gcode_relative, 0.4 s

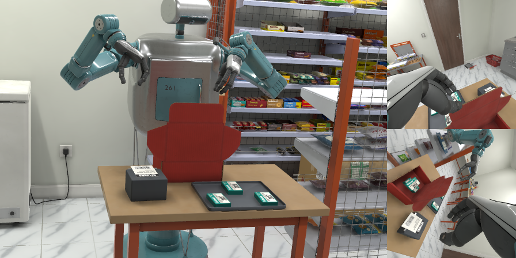R 552 -272 1166, 46 -12 -88, 25 97 0, 40, tips 15 20 124, 21 74 126, 4 75 125. L 567 34 1151, 3 -49 -87, -100 0 -4, 26, tips 15 -26 125, 21 -67 125, 4 -67 125. Base. Camera 2354 -548 1462, -93 26 -24, 25 96 7

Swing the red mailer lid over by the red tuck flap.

T2 G91 G1 X0.3 Y-7.7 Z-41.3 A0.0 B0.0 C0.0 S16.2
T2 M100 (thumb) -0.1 -5.8 -1.0
T2 M100 (index) 0.0 3.4 0.1
T2 M100 (middle) 0.1 3.9 0.0
